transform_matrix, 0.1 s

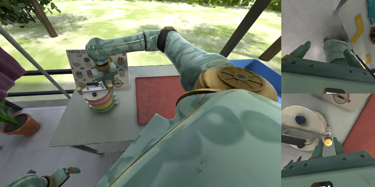R 487 -230 989, 1 0 -100, -24 -97 0, 34. L 343 218 769, 0 0 -100, 0 -100 0, 110. Base. Head -50 52. Camera 109 -58 1385, 40 -47 -78, -76 -65 0
right matrix: 0.972 -0.235 0.007 0.487 -0.235 -0.972 -0.003 -0.230 0.007 0.002 -1.000 0.989; gripper: 0.034
left matrix: 1.000 0.000 -0.001 0.343 0.000 -1.000 0.000 0.218 -0.001 0.000 -1.000 0.769; gripper: 0.110
base: 0.000 0.000 0.000
head: -0.866 0.899

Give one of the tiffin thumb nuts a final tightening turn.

right matrix: 0.972 -0.236 0.006 0.486 -0.236 -0.972 -0.003 -0.230 0.007 0.002 -1.000 1.000
